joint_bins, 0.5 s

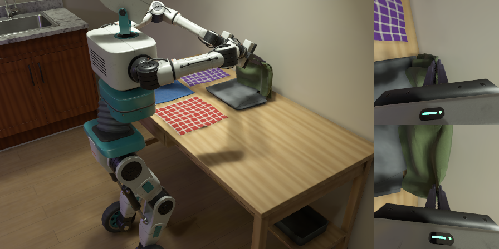R joints 97 18 -108 74 42 -51 -9, 758 -85 1003, 85 3 -53, 53 1 85, 6. L joints 107 7 -127 70 -128 56 4, 753 113 1003, 83 20 -52, 53 1 85, 6. Torso joints 350. Base. Camera -517 -1447 1771, 44 73 -53, 85 -53 -2

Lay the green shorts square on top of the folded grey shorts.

122 136 126 151 110 118 147 10 127 133 125 151 114 137 149 15 128 128 128 128
